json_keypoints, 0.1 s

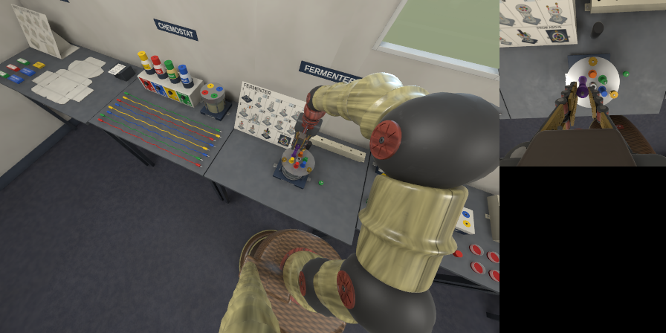R 536 182 1033, -1 0 -100, -4 -100 0, 23. Base. Camera 34 219 1722, 40 17 -90, 40 -92 0
{"arm": {"points": [537.7, 182.1, 1153.2, 536.9, 203.4, 1033.1, 535.3, 160.1, 1033.3]}, "base": [0.0, 0.0, 0.000]}

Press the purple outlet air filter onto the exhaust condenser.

{"arm": {"points": [538.2, 181.8, 1148.3, 537.3, 196.6, 1028.2, 536.2, 166.5, 1028.3]}}
